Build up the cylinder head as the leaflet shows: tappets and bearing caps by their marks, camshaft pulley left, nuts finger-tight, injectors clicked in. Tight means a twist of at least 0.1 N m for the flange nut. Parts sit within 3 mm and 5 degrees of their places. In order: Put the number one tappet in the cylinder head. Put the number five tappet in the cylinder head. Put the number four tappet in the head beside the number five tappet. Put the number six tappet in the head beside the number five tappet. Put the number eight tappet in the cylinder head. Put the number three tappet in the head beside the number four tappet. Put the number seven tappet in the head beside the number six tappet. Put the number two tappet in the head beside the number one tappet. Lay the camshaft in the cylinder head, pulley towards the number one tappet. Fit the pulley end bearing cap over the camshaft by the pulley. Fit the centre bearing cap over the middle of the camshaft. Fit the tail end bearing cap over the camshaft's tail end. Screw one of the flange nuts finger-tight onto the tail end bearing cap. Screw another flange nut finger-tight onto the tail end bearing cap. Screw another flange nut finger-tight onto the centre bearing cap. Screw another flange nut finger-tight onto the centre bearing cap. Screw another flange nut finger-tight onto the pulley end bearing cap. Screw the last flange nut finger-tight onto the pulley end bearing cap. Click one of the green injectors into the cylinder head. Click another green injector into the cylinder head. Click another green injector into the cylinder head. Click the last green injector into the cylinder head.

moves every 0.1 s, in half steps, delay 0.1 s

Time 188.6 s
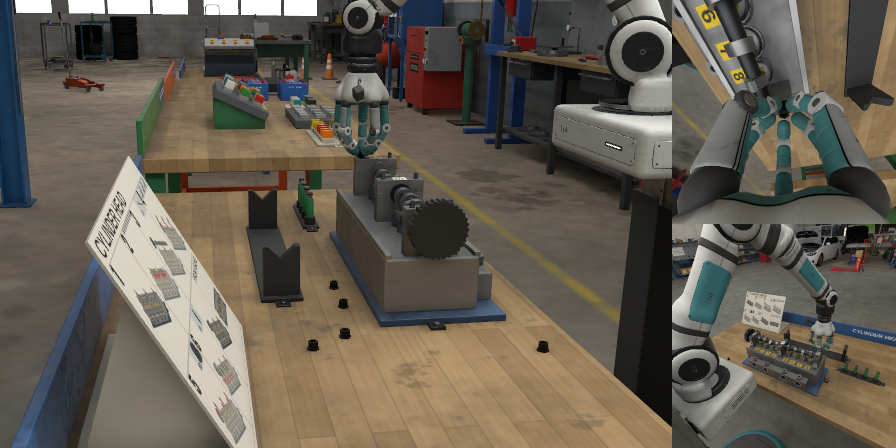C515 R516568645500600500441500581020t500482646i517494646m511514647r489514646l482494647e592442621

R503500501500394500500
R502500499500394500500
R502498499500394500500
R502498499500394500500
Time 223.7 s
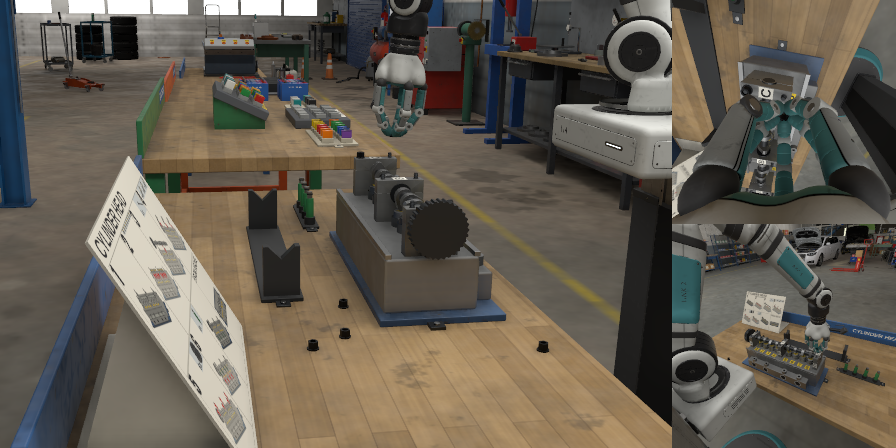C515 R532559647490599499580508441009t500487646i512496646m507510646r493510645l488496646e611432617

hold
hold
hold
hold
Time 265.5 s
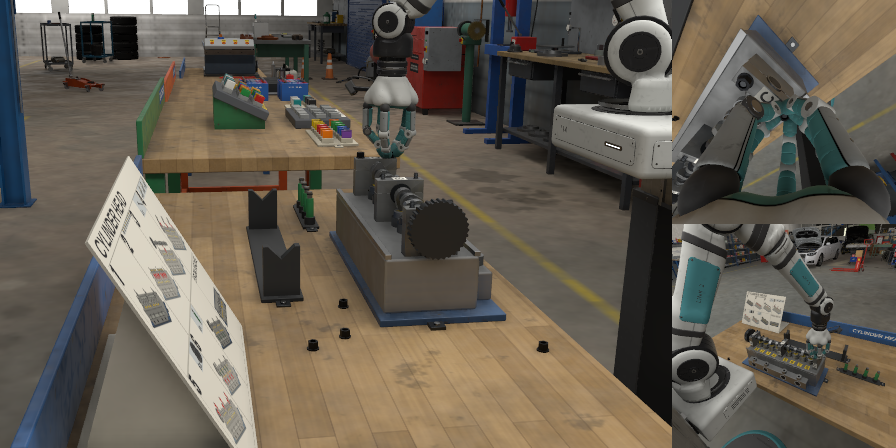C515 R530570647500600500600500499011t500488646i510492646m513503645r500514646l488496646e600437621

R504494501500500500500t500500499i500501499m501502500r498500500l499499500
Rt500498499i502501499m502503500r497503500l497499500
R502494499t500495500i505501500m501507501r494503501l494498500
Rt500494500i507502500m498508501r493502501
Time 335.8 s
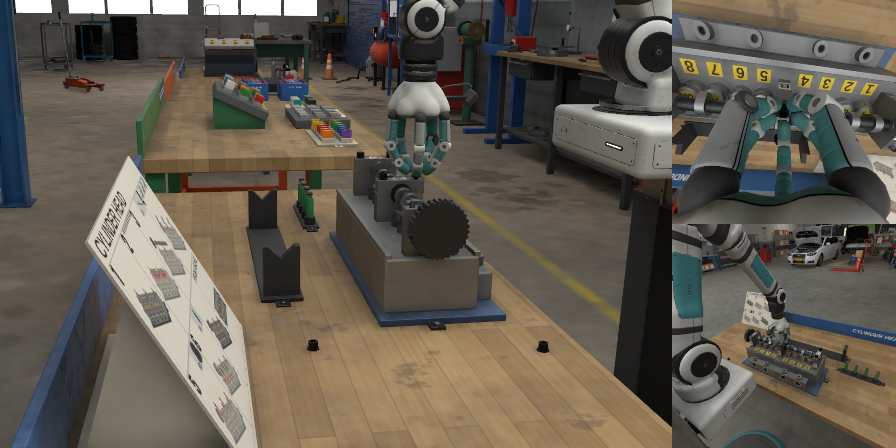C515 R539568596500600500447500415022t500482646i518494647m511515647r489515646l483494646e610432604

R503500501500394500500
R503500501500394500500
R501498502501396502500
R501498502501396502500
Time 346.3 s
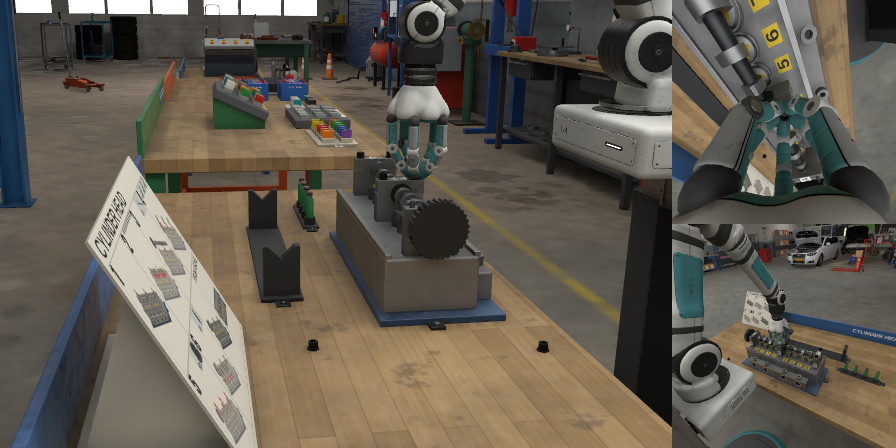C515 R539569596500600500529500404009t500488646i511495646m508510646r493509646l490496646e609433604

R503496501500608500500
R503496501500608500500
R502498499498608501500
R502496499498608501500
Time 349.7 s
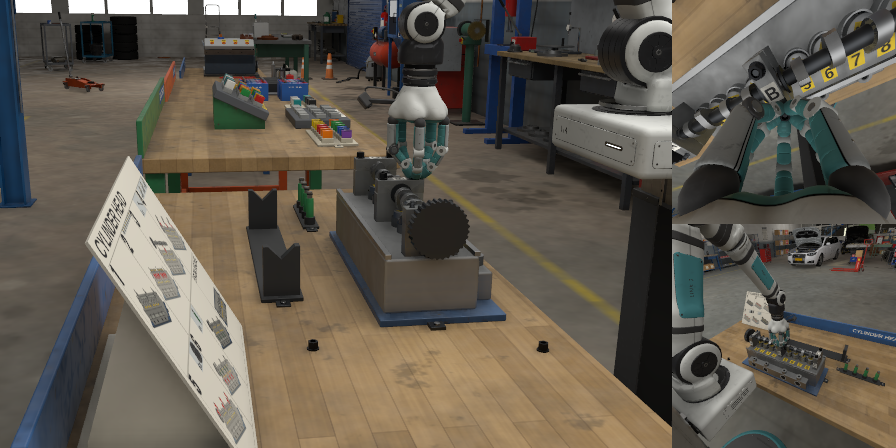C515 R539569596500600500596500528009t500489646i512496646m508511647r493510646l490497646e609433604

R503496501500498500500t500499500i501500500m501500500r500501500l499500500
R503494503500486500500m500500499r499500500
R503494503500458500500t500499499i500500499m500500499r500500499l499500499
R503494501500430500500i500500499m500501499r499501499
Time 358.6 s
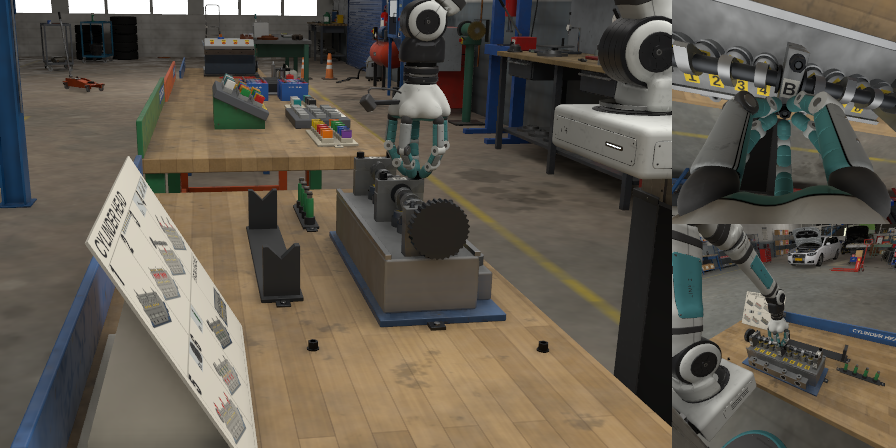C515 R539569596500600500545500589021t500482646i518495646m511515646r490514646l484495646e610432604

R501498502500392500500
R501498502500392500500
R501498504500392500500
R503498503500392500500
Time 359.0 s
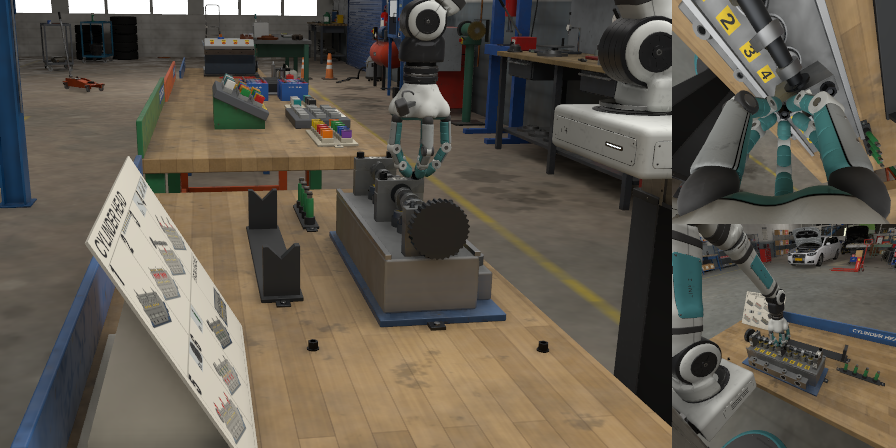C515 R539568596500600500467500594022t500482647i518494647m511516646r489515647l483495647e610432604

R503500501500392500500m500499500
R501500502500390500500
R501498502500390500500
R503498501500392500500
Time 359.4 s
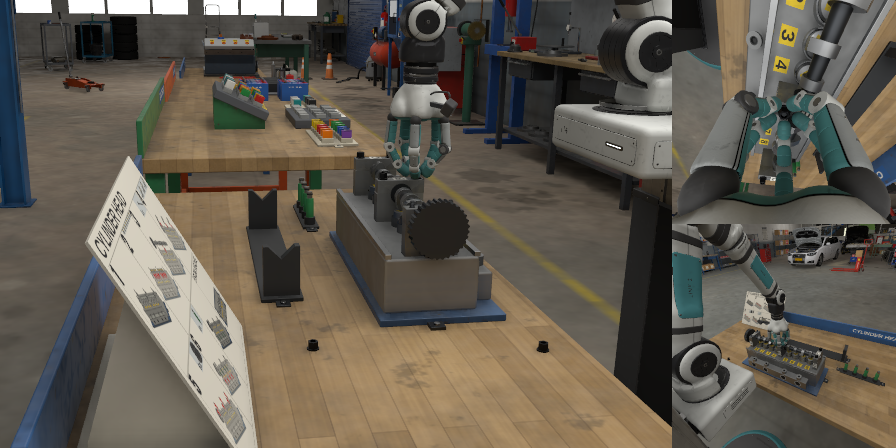C515 R539569596500600500409500542021t500482647i518494647m511515646r489515647l483495647e609433604

R503498501500392500500
R501498502500392500500
R501498502500392500500
R503500501500392500500
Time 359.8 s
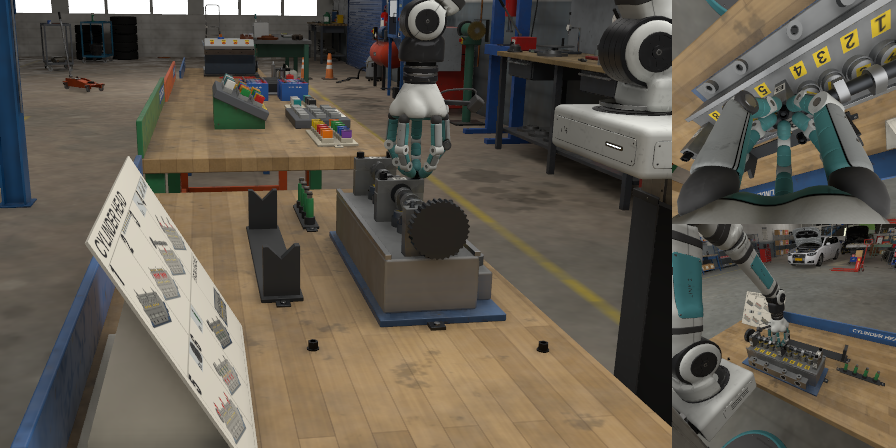C515 R539568596500600500404500473021t500482647i518494647m511515646r489515647l483495647e609433604

R503500501501392502500
R501498502501392502500
R501498502500392500500
R501498502500392500500
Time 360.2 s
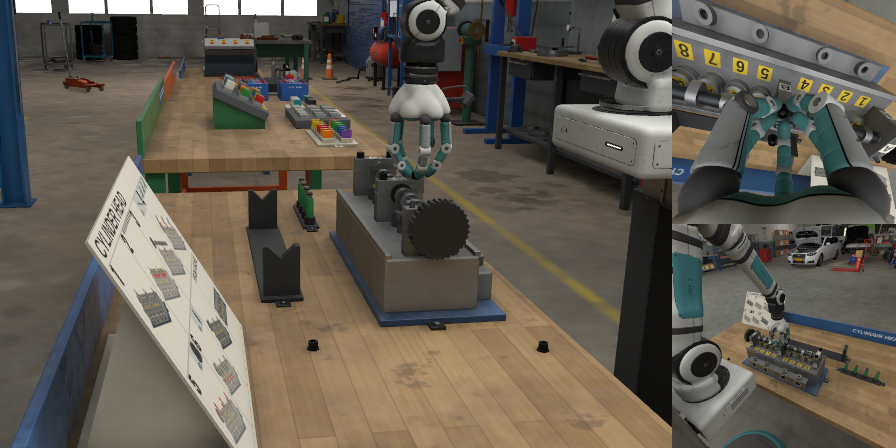C515 R539569596500600500462500408021t500482647i518494647m511515646r489515647l483495647e610432604

R503498501500392500500
R503498503500392500500
R503498501500392500500
R501500502501392502500
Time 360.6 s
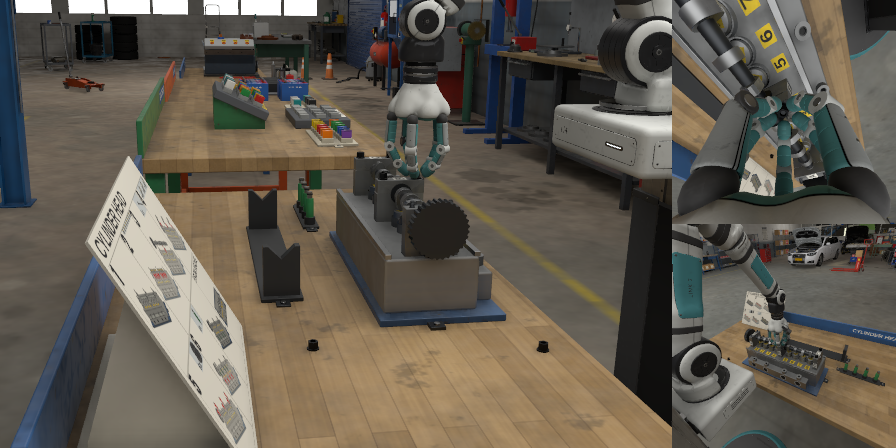C515 R539568596500600500540500408021t500482647i518494647m511515646r489515647l483495647e609433604

R501500502501392502500
R503498501500392500500
R503498501500416500500
R501498502500458500500
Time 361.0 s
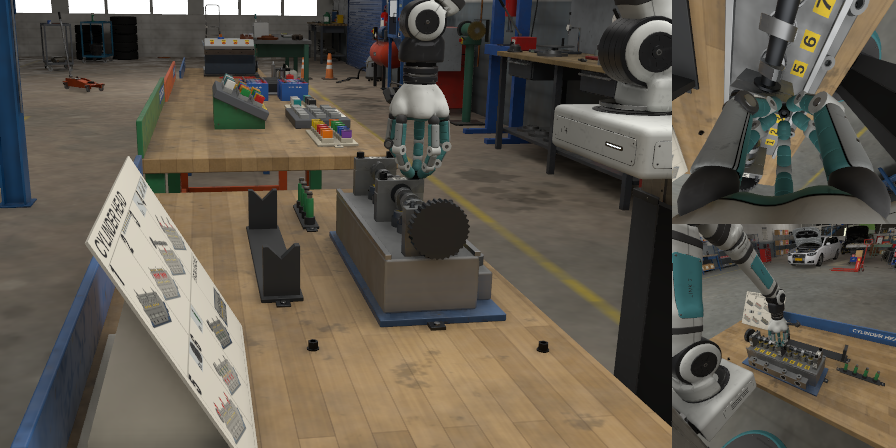C515 R539569596500600500594500465021t500482647i518494647m511515646r489515647l483495647e609433604

hold
hold
hold
hold
hold
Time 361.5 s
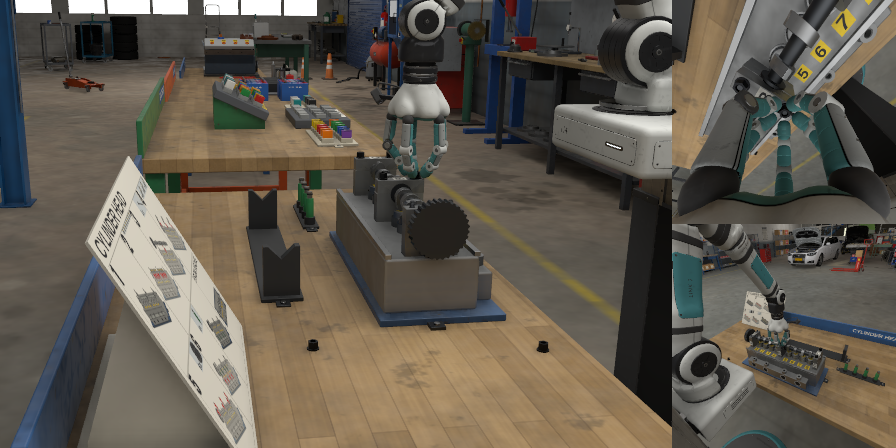C515 R539568596500600500598500483021t500482647i518494647m511515646r489515647l483495647e609433604

R501500504
hold
R503500501
hold
hold
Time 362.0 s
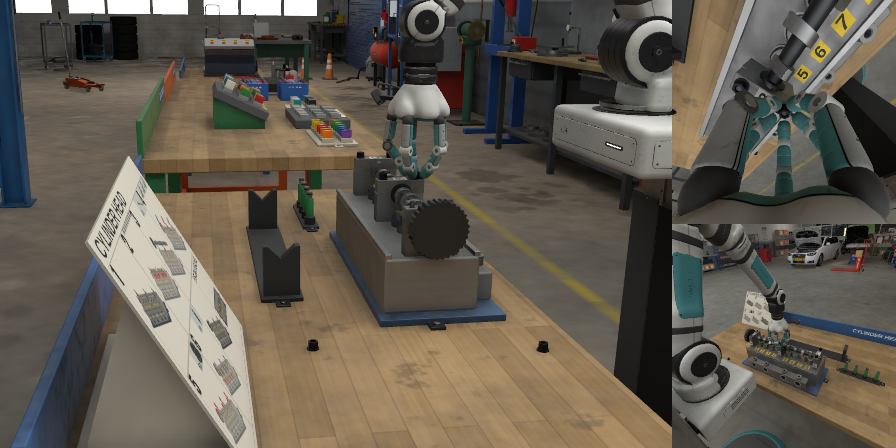C515 R539569596500600500598500482021t500482647i518494647m511515646r489515647l483495647e609433604

R501502502500498500500t500502500i498500500m499499500r501498500l502501500
R501504502500496500500t500505500i495501500m497497500r503496500l505502500
R501504502t500505500r503496500
R501502502500506500500t500505500i495502500m497496500r503496500l505502500
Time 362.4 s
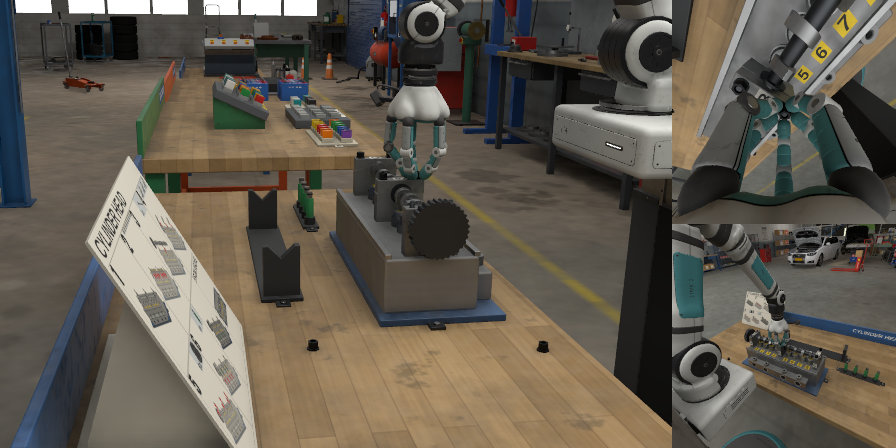C515 R539570596500600500599500484016t500485647i516495647m510513647r491513647l486496647e608433604

R503500503500522500500t500505500i495502500m497496500r503496500l505501500
R503500503500542500500t500501500i500501500m500500499r500499500l503501500
R503502501500572500500t500506497i491503495m495493495r505493495l509502495
R503502501500596500500t500512492i483507488m489486489r510486488l517504488
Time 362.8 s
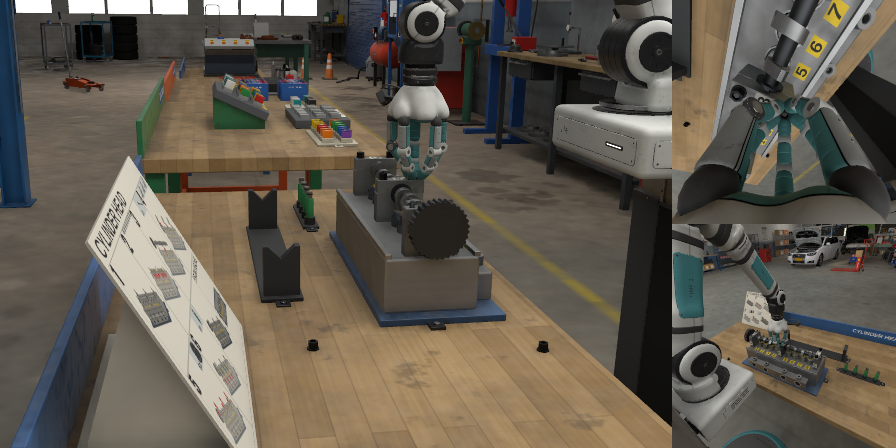C515 R539569596500600500595500469012t500487648i513495648m509512647r493511648l488497648e609433604

R503502503500606500500t500516489i477509483m486481485r513481484l522505484
R503500503500610500500i477512483r511483486l520505485
R505500502498610501500t500514491i478515483m487482486l519504487
R507498502498610501500i480519483m488482486l519503487
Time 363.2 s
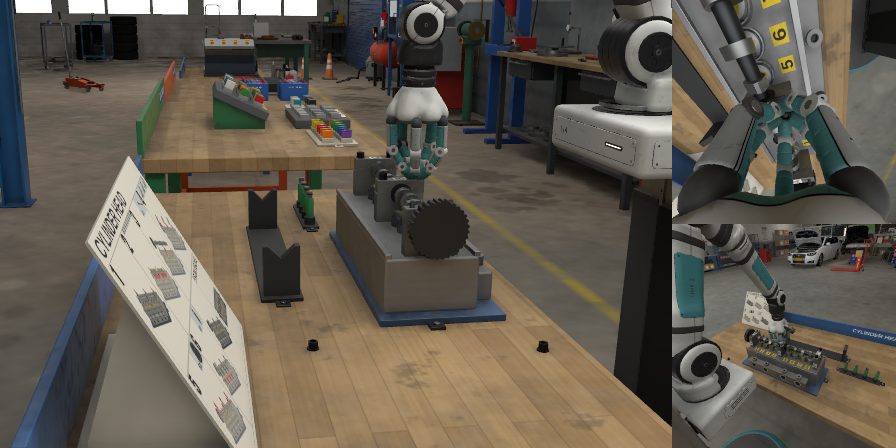C515 R538570596500600500540501408008t500489646i510488646m508511646r495509645l491498645e608433604

R506498500498610501500i483522484
R506498500499610498500i486525485r509483488l519502487
R506498500499610498500i484514487m488483487
R506498498500610500500
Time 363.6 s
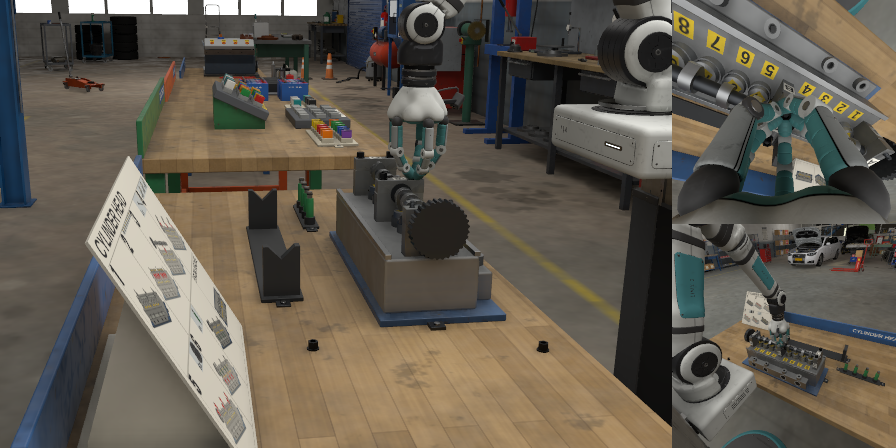C515 R538570597500600500462500408008t500489646i507489645m508511646r495509645l491498645e608433604

R506500498498608501500
R505500496498608501500i483513486
R503500497500610500500
R502500495500610500500
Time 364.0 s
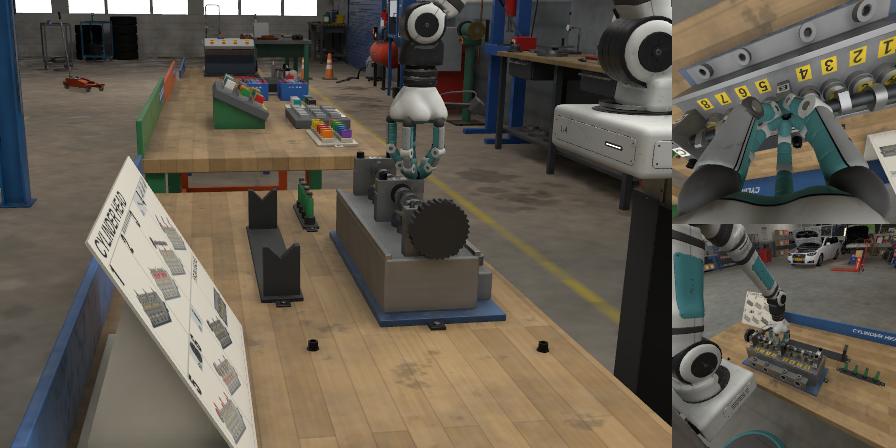C515 R539570597500600500407500463007t500489646i507489645m508511646r495509645l491498645e608433604

R502500495498610501500
R501500496498610501500
R501500496498610501500t500514491l518501488
R500500494500604500500i483514486m485484487r507483489l517500489
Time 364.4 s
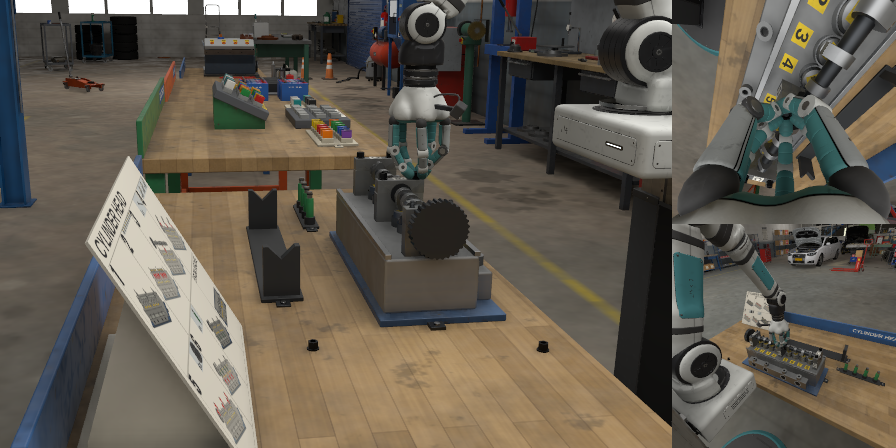C515 R539570597500600500409500541008t500489646i507488645m511509646r497510645l492499645e608433604

R498500494500592500500i483515485m482486486r505483489l517498489
R495500493499568503500i483516485m480487486r503481489
R496500495499534503500i484515487r503481489l519495489
Rm479489486r503480488l520493488
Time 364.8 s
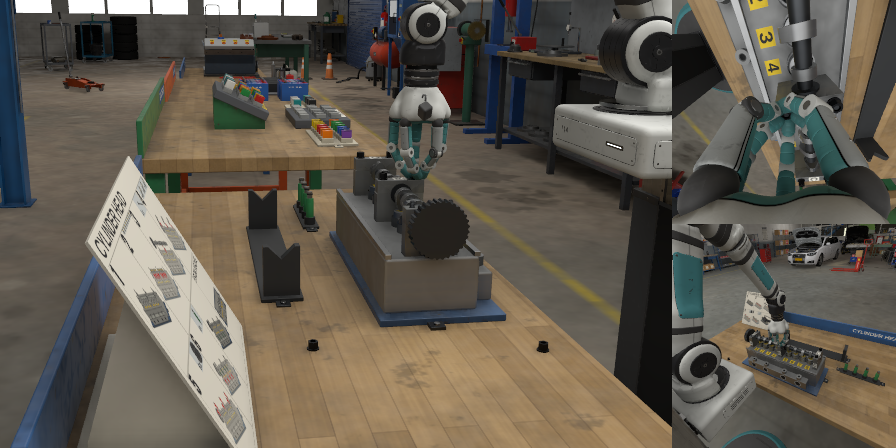C515 R540570597500600500445500584009t500489646i508489645m512507645r499512645l491502644e609433604

Rr503479488l521492488
R497500497500502500500m479490487r502479488l521491488
Rt501515491m479490487
Rm478491487l522490487
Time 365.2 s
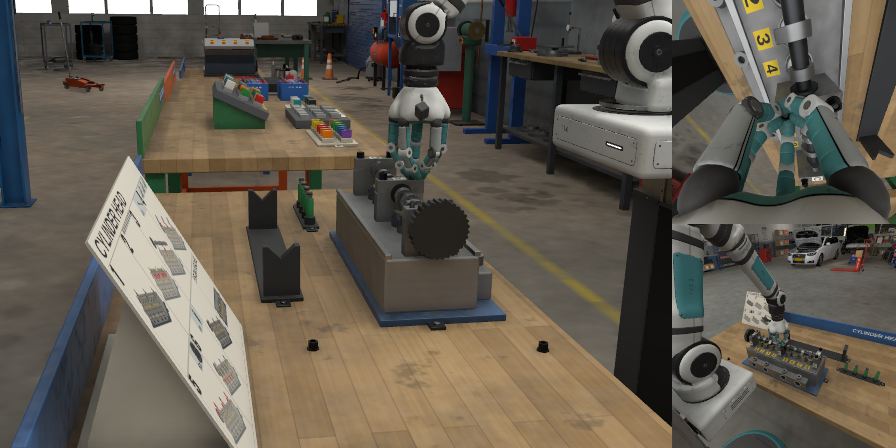C515 R539570597500600500447500585009t500489645i508489645m511508645r498512645l489502645e608433604

Rt500508495i490507493m488494493r503489494l513496493
R497498499t500501500i499501500m499499500r500499500l502500500
Rt500499500i501499500m501500500r501500500l497509500
R498496501t500499500i502499500m501500500r500500499
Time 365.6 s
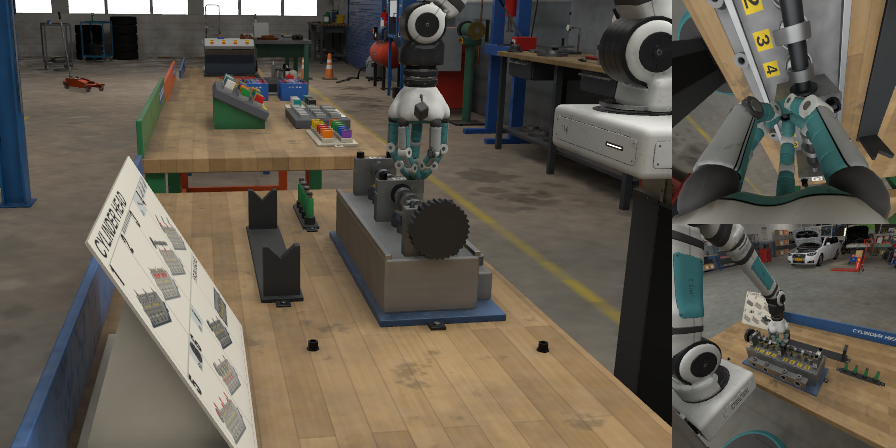C515 R539570596500600500447500585011t500489646i508489645m511509646r498514646l490494646e608433604

Rt500499499m501501499r500499499l498506499
R501496502t500498499i502500500
R501496502t500496500i504499500m503504500r497502499l497502498
R501496502t500495501i506502501m501505501r494502500l495498499
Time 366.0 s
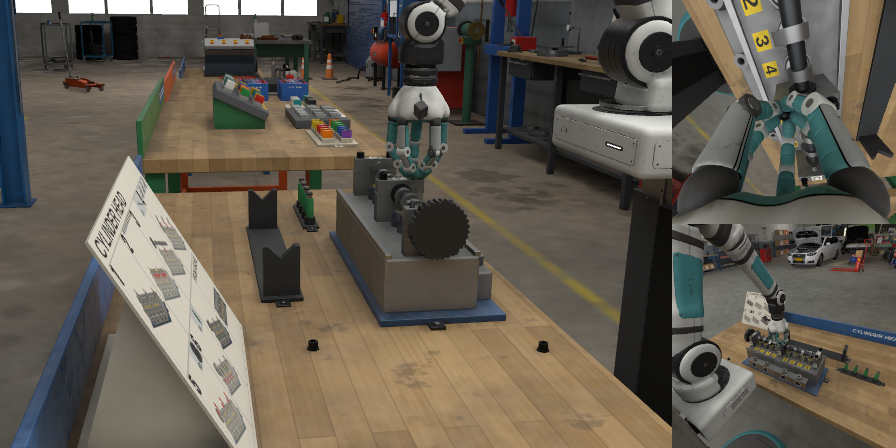C515 R539569596500600500447500585013t500487646i511489646m512509645r497515646l486499647e609433604

R501496502t500495501m499505501r492503500l495495499
Ri504505501r494501501
Rm499502501r496500501l499497501
Rl500498501
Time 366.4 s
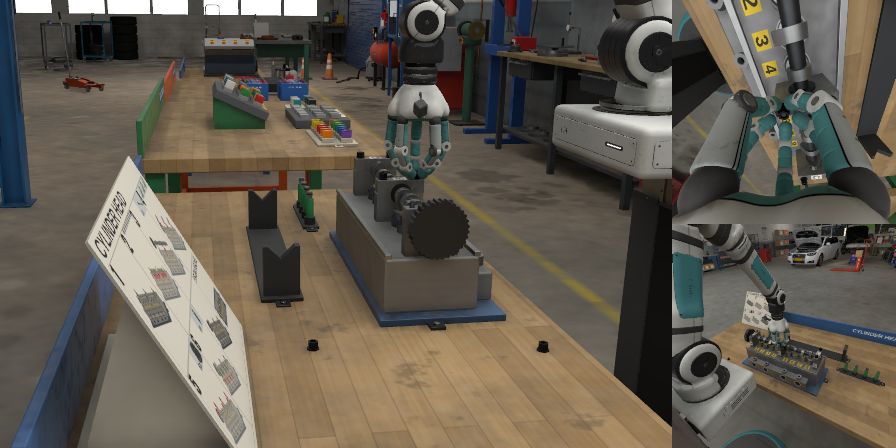C515 R539569596500600500447500585022t500481646i517492647m512514646r490517646l481495645e609433604

Ri501501500
R503500501t500503500i497502500m498498500r501498500l501500500
R503504501500496500500t500505500i495502500m496496500r502496500l504501500
R503506501i495502500r503496500
R501504502500500500500t500505500i495502500m496496500r503496500l504501500
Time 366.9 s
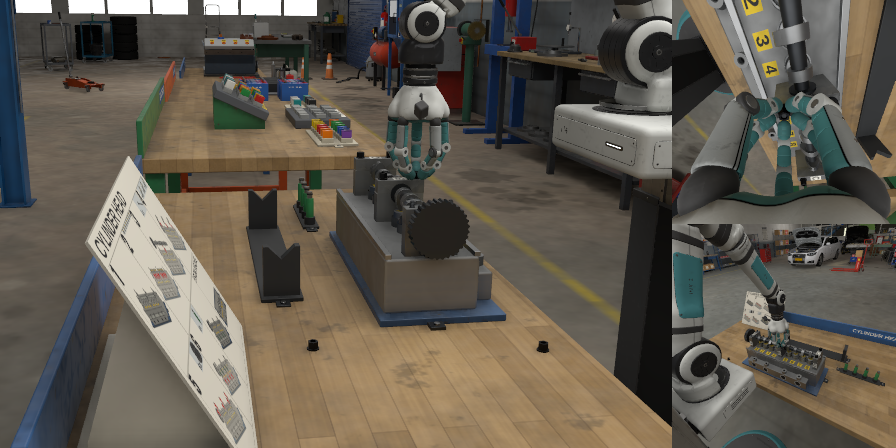C515 R539570596500600500446500584018t500484646i515495647m510513647r490515647l483495646e609433604

R503502503500512500500t500505500i495502500m497496500r503496500l504501500
R503502503500530500500t500505500i495502500m497496500r500499500l504501500
R503502503500552500500t500500499m500500499l505501500
R503504503499578498500t500504497i495503496m496496496r504494496l505501497
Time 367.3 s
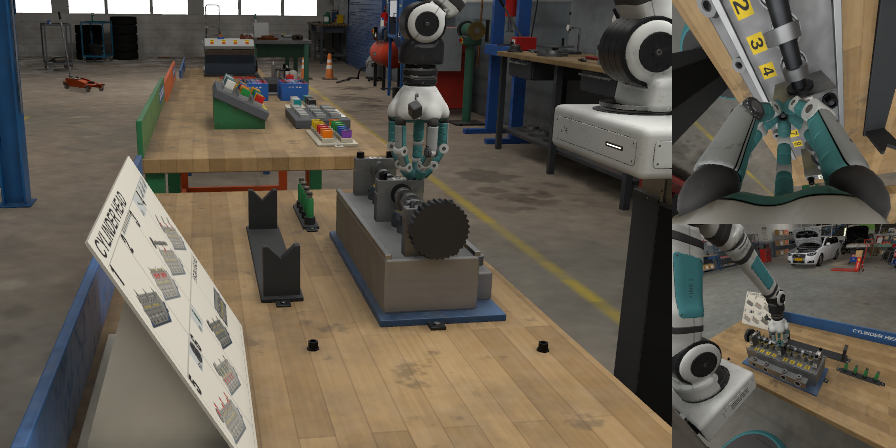C515 R539569596499600500459500591012t500487648i511496648m508510648r491513648l486496647e609433604

R503504503499594498500t500511493i486506490m489488490r510486490l513504491
R503504503500600500500t500517490i479509484m484481484r514480485l521505485
R505502502500602500500t500517489i477510483m483480483r514479484l523504484
R504500501500602500500t500516490m483482484r511479485l524501485
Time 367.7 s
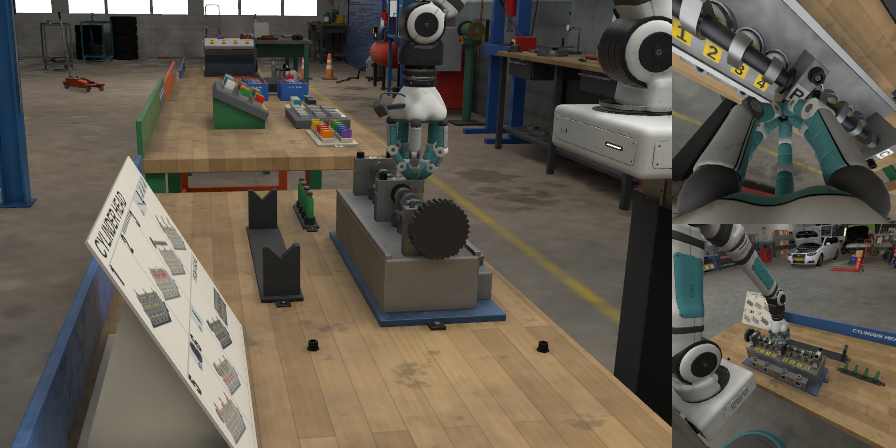C515 R539570596499600500525500597008t500489646i509495646m509507646r495512646l486499646e608433604

R504500501500598500500i479512484m482485485r508479486l524499485
R504500501500588500500i481514485m480487485r505477486
R505500502497566499500i482515485m479488485r503475486l521502486
R505500502497534499500i483515485m477490485r500473486l522501486
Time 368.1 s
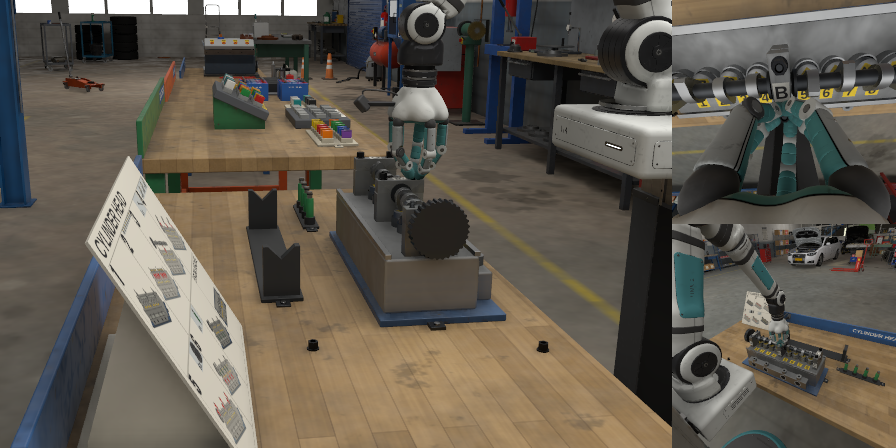C515 R538570596499600500580500560009t500490645i507493645m511504645r501515645l488498645e608433604

R507500502500512500500i483516485l524499484
R506500500m477492486r498472485l524497485
Ri479510484m478494488
hold
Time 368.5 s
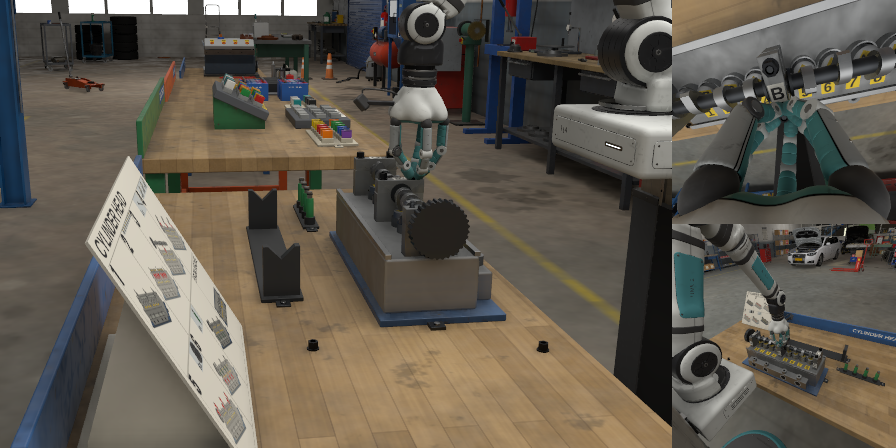C515 R538570597499600500585501553008t500489646i509495646m511503645r501514645l487499645e608433604

Rt500509495i487506492m488496494r503485492l514500492
R506498500t500501499i499501499m499500499r500499499l502500499
Rt500499500i501500500m501500500r500501500l499500500
R504498501m500501500r499501500
R504496501t500500499l499499500
Rt500500499i500501499m499501499r498500500l499499500
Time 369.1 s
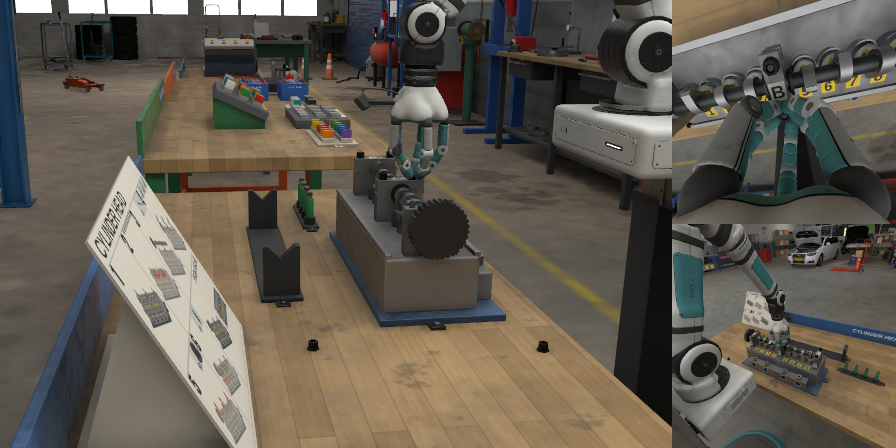C515 R539570596499600500585501553013t500487647i511493647m513504646r501516645l486499646e609433604

R503496501t500497499i502500499m501503499r496503500l496498500
R503496503t500496500i505500500m500506500r492502501l495497501
R503496503t500496500i505501500m500506500r491501501l497497501
Rt500497501i505501500m498507501r493499501
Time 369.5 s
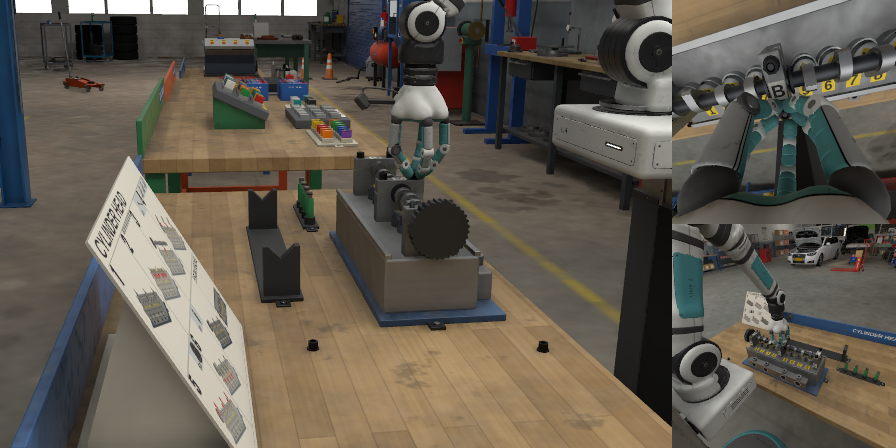C515 R539569596500600500585500553018t500484646i514493646m514508645r497518645l483497646e609433604

Ri503501500m498505501r496498501l500498501
Rr497499500l500499500
Rm499502500r498499500
R502490499500498500500t500497500i503499500m501503500r497502500l497499500
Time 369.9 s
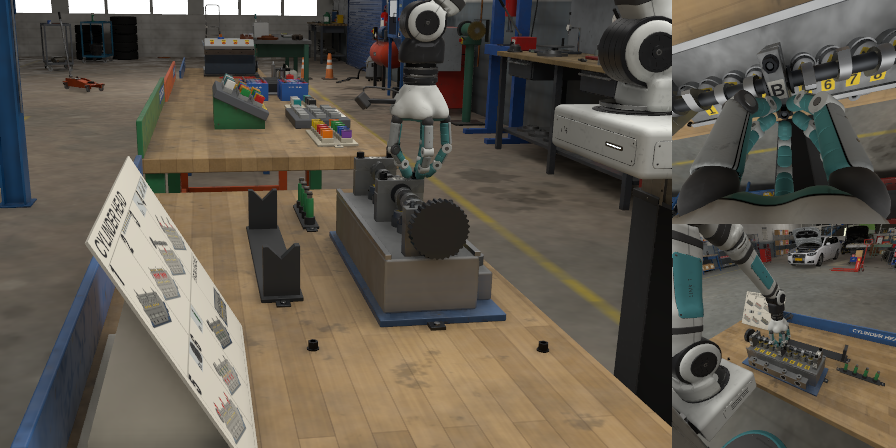C515 R539569596500600500585500553022t500481647i518494646m512515646r489516646l482494647e609433604

R503474497500494500500t500493500i506498500m503506500r496505500l494498500
R510464481500484500500t500492500i508498500m505507500r495506500l492497500
R525466452500468500500t500494500r496505500
R537478427500452500500
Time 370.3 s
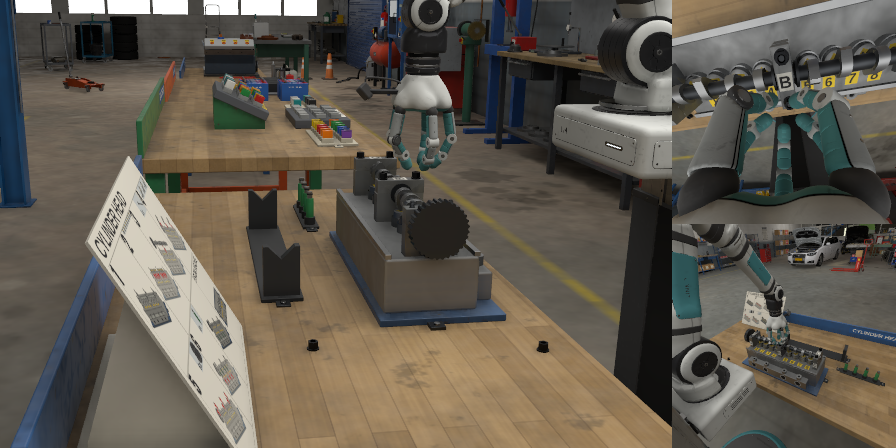C515 R540564593500600500580500560035t500474647i524492646m515520646r485520646l476492646e613431604

R543494412500438500500
R544504405500428500500
R546510404499420498500
R545510407497414499500
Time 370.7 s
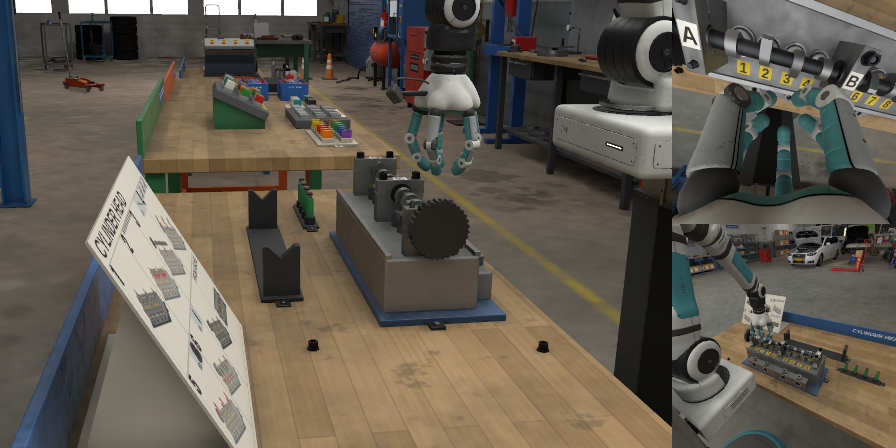C515 R549563574499600501543499590040t500472647i526492646m517522646r484523646l474492646e619430601

R544510410497412499500
R543510412497410499500
R541510413497410499500
R539512415498412501500
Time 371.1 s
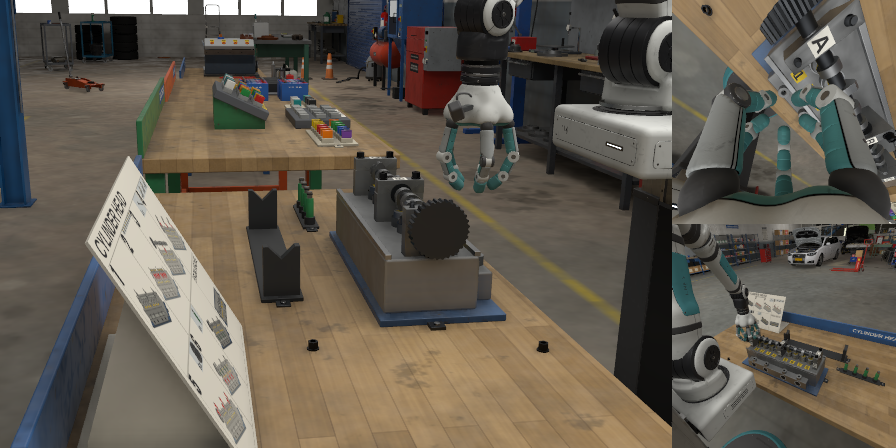C515 R558565554500600501479499598040t500472647i526492646m517522646r484523646l474491646e619431595

R539516415500412500500
R539520415499410498500
R538526418497410499500
R539536420497412499500
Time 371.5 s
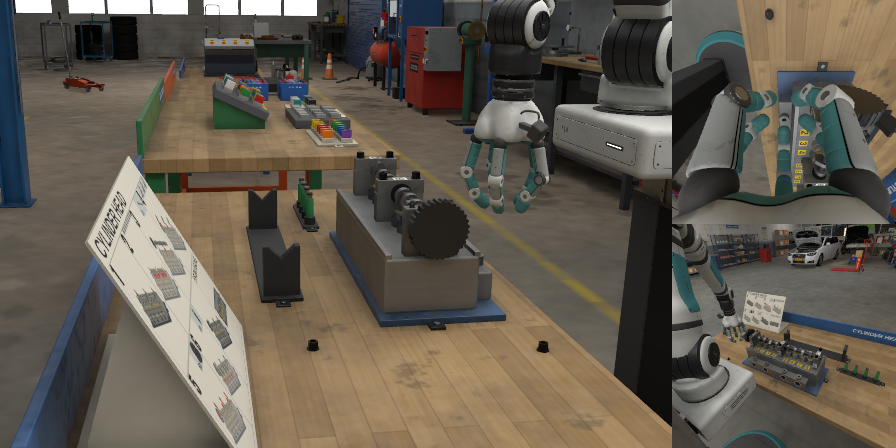C515 R567569535500600501423499564040t500472647i526492646m517522646r484523646l474491646e617433587

R539546420499414498500
R536558423500416500500
R531572433498422501500
R525584451497432499500
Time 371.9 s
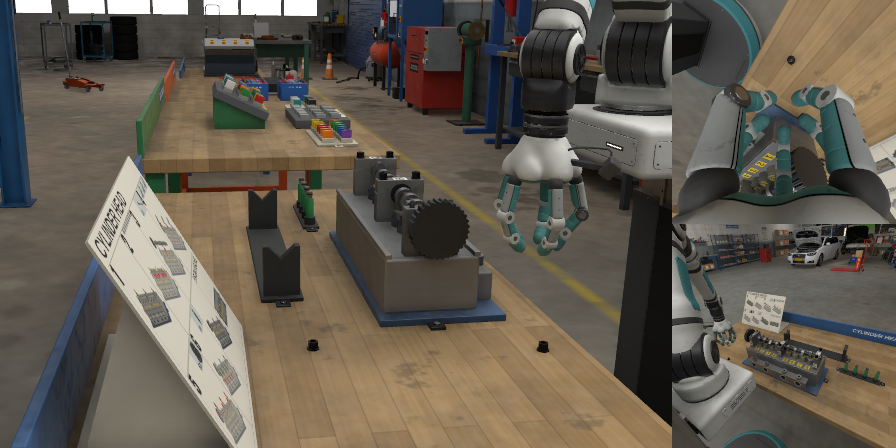C515 R574579520500600501401499513040t500472647i526492646m517522646r484523646l474491646e613438574

R516588469497442499500
R509578484498456501500
R504558494498476501500
R502536499498490501500
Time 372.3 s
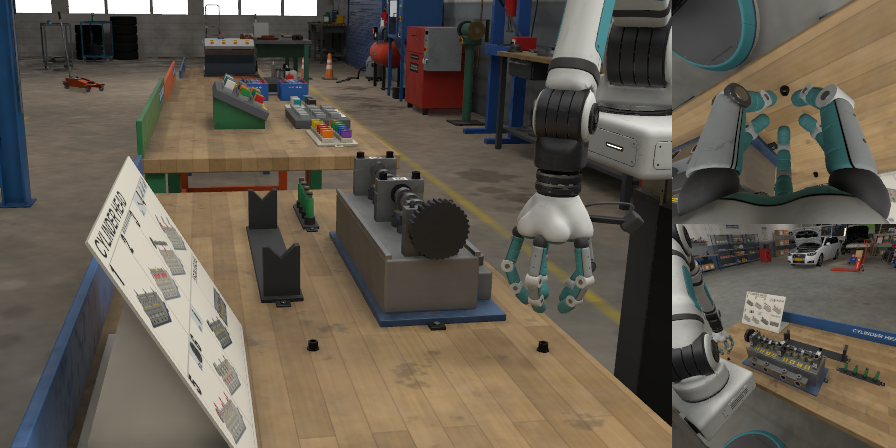C515 R578597512500600501405500470040t500472647i526492646m517522646r484523646l474491646e607448559

hold
hold
R501496504500500500500
hold
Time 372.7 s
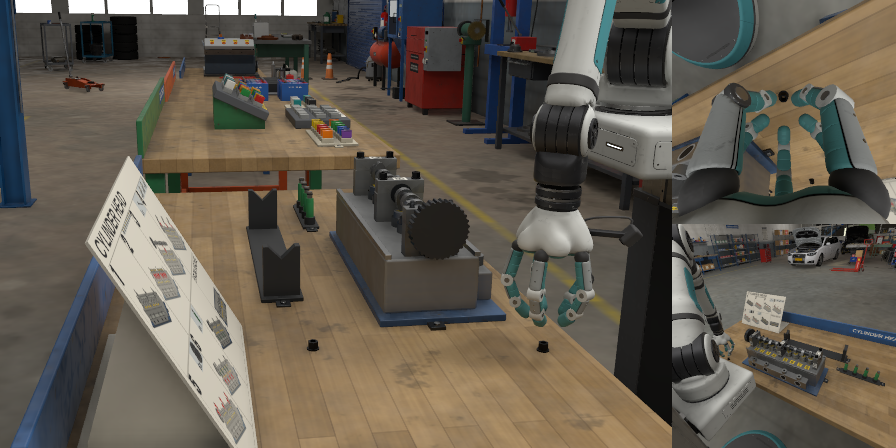C515 R578602511499600500406499465040t500472647i526492646m517522646r484523646l474491646e605451556

R501498502
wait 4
R501514502t500503500i498501500m498498500r501498500l502501500
R501528502t500505500i495501500m497497500r503496500l504501500
R501532502t500505500m497497500l504501500
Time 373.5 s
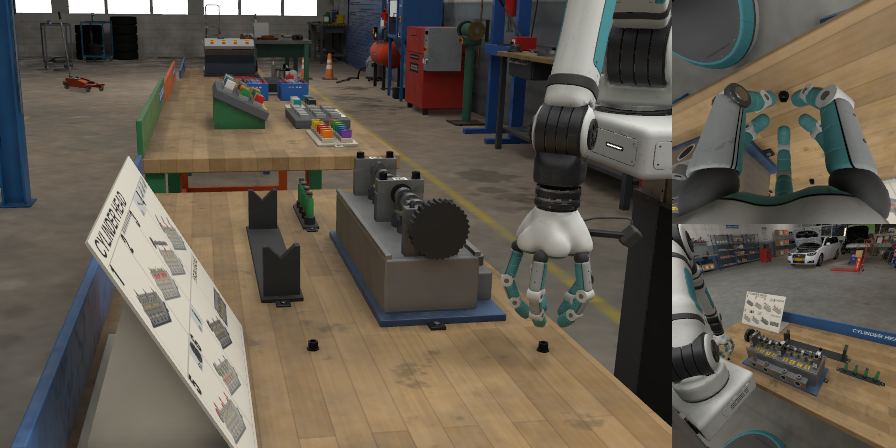C515 R578602511500600500406500465040t500472647i526492646m517522646r484523646l474491646e605452555

R501528502t500505500i495501500m497496500r503496500l505501500
R501526504t500505500i495502500m497496500r503496500l505502500
R501524504t500505500i495502500m497496500r503496500l505502500
R501520502t500505500i495502500m497496500r503496500l505502500
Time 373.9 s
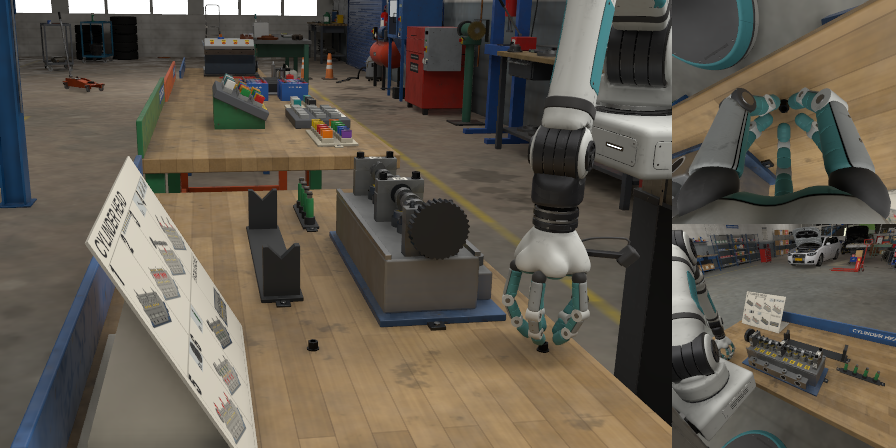C515 R577610511500600500406500465028t500479647i521493647m513518647r487518647l479493647e602456552

R501514502t500505500i495502500m497496500r503496500l505502500
R501506502t500505500i495502500m497496500r503496500l505502500
Rt500505500i495502500m497496500r503496500l505502500
Rt500505500i495502500m497496500r503496500l505502500
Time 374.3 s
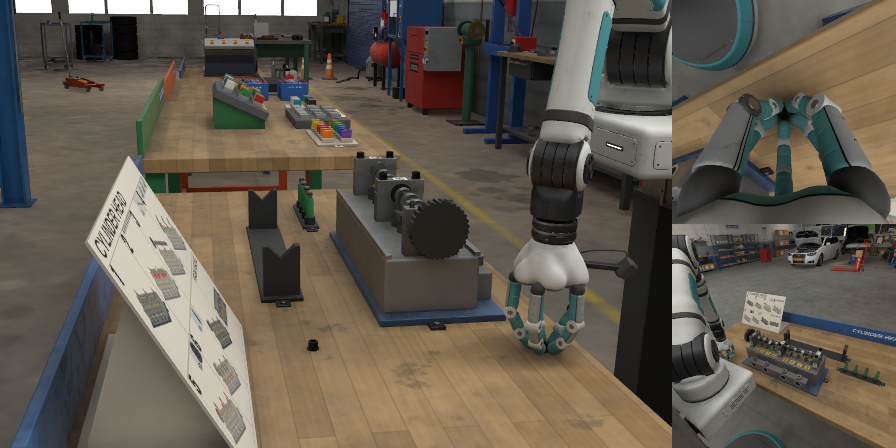C515 R577613511500600500406500465018t500485647i516495647m510514647r490514647l484495647e601459550

Rt500502500i496501500m497495500r503496500l505501500
Rt500504498i495501497m497495497r503496497l505501497
R501496502500498500500t500507495i490503493m494491493r506491493l510503493
R501480504500492500500t500511493i486505490m492488490r509488490l514504490
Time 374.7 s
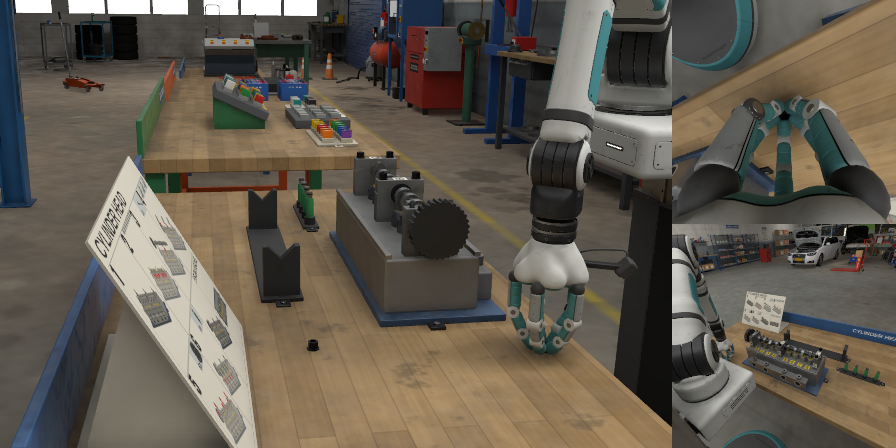C515 R577613511500600500406500465012t500487648i513496648m508512648r491511648l487496648e601459550

R501456504500480500500m492489492r508489492l513504492
R498432507500454500500r508490493
R493416511500430500500i487504492m493489493l512504493
R488416515500418500500
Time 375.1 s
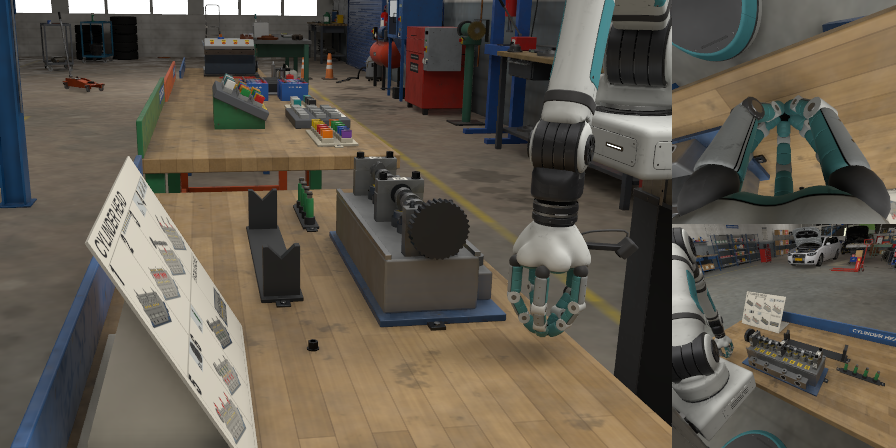C515 R577605512500600500414500449009t500488646i512496646m507511646r492510646l488496646e604453555

R488424519500414500500
R484434521500412500500
R481440524502412499500
R480444526502412499500
